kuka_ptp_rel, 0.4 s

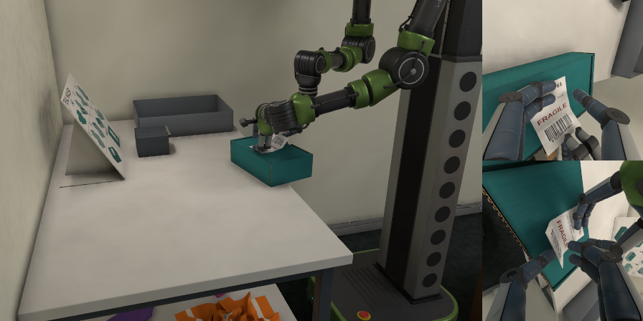R joints -35 -10 105 -1 -98 36, 423 -50 921, 62 -5 -78, 78 1 62, 18, tips 0 -19 145, 12 16 146, -12 16 147. L joints -9 10 65 80 -77 76, 506 -38 901, 4 -60 -80, -2 -80 60, 25, tips 0 24 145, 12 -18 145, -12 -18 145. Torso joints 779. Base. Camera 932 1227 1375, -26 -89 -38, -96 28 0

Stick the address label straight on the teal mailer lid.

R: PTP_REL {A1 1.57, A2 4.03, A3 -4.51, A4 2.27, A5 -6.64, A6 -1.28}
L: PTP_REL {A1 0.01, A2 0.05, A3 -0.06, A4 0.00, A5 -0.01, A6 0.00}
L: GRIP(47.8)
L: SET_index({index_x 0.0, index_y -4.9, index_z 1.0})
L: SET_middle({middle_x 0.0, middle_y -4.9, middle_z 1.0})
